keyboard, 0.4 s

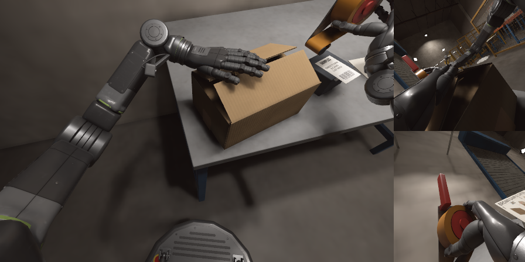R 400 218 501, -46 -2 89, 68 -65 34, 96, tips 17 -9 123, 21 113 119, 3 109 125, -14 104 122, -35 89 109. L 79 349 349, 56 80 -20, -76 60 26, 29, tips 57 -104 74, 26 -143 97, 4 -153 102, -18 -145 97, -40 -123 85. Base. Head 5 47. Camera 467, -2 85 53, 100 2 0

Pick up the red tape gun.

R> a8 f47 s4 k2 j3 x6 L> a7 f31 w2 i2 j7 thumb -1 0 0
